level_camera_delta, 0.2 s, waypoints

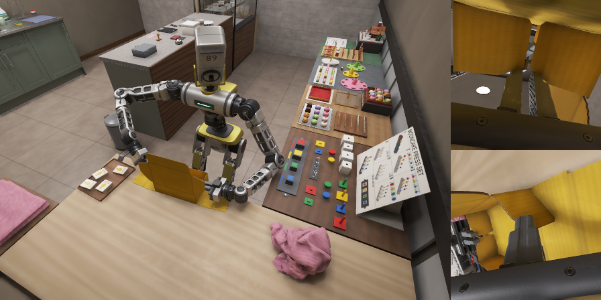R -379 868 739, 52 61 -60, -60 76 24, 0. L -119 866 669, -91 14 38, -39 -3 -92, 10. Base. Camera 1780, 0 69 72, 100 0 0

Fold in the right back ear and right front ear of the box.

R534519493504499506500 L497516500501501496502
